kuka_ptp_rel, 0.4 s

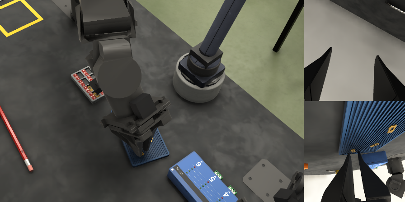R joints 61 4 132 5 70 -22, 200 46 870, -2 68 -73, -100 -2 2, 13. L joints -17 -57 150 29 57 4, 285 269 997, 84 -31 -44, 17 92 -35, 75. Camera 437 245 1457, -45 -36 -82, -73 67 10

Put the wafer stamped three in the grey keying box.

R: PTP_REL {A1 0.00, A2 0.09, A3 -0.01, A4 0.26, A5 0.25, A6 -0.52}
